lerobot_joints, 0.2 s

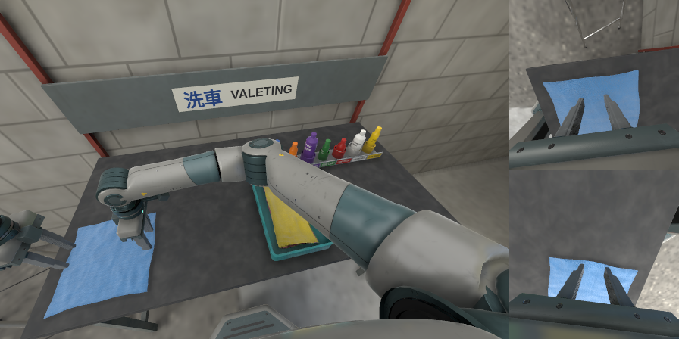R joints 70 -14 -92 81 -109 82 3, 454 269 70, -1 13 -99, -100 -4 1, 48. L joints 97 82 -123 110 -90 61 -62, 446 503 70, 1 -15 -99, 100 3 0, 48. Torso joints 762. Base. Head -12 48. Camera 132 -11 685, 65 -14 -74, -21 -98 0
{"right_j1.pos": 70.4, "right_j2.pos": -13.7, "right_j3.pos": -91.7, "right_j4.pos": 81.3, "right_j5.pos": -109.4, "right_j6.pos": 82.4, "right_j7.pos": 3.2, "right_grip.pos": 38, "left_j1.pos": 97.5, "left_j2.pos": 81.9, "left_j3.pos": -122.8, "left_j4.pos": 110.0, "left_j5.pos": -90.3, "left_j6.pos": 61.4, "left_j7.pos": -62.1, "left_grip.pos": 37, "t1.pos": 761.9, "forward.pos": 0.0, "left.pos": 0.0, "turn_left.pos": 0.0, "pan.pos": -12.0, "tilt.pos": 47.9}

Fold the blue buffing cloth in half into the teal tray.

{"right_j1.pos": 68.4, "right_j2.pos": -16.6, "right_j3.pos": -93.4, "right_j4.pos": 76.6, "right_j5.pos": -111.4, "right_j6.pos": 80.1, "right_j7.pos": 2.6, "right_grip.pos": 38, "left_j1.pos": 94.8, "left_j2.pos": 81.6, "left_j3.pos": -123.7, "left_j4.pos": 106.1, "left_j5.pos": -90.0, "left_j6.pos": 58.3, "left_j7.pos": -66.2, "left_grip.pos": 37, "t1.pos": 761.9, "forward.pos": 0.0, "left.pos": -0.1, "turn_left.pos": 0.0, "pan.pos": -12.0, "tilt.pos": 47.9}
